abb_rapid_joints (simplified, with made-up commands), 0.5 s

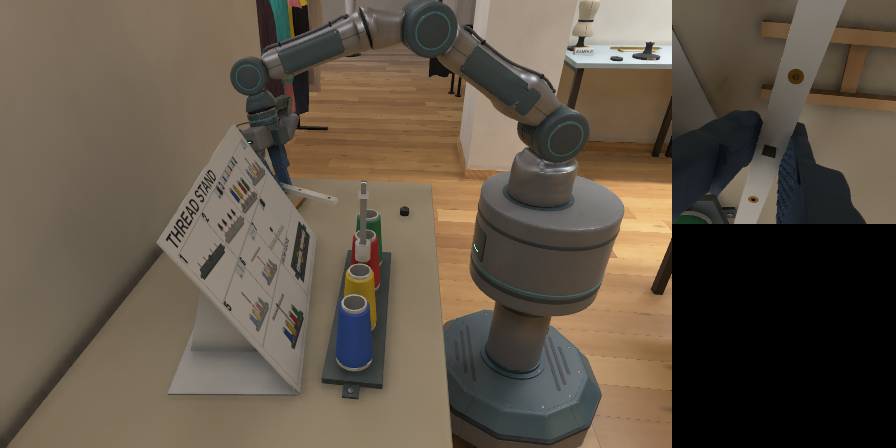R joints -15 48 60 9 84 -144, 647 208 87, -24 9 -97, -39 -92 1, 17. Torso joints 22. Base. Camera 378 1143 558, 14 -85 -51, -99 -15 -2
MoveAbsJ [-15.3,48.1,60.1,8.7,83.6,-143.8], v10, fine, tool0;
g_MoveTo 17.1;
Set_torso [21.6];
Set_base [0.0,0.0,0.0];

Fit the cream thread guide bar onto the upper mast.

MoveAbsJ [-21.0,35.7,71.3,13.1,80.1,-118.9], v300, fine, tool0;
g_MoveTo 0.0;
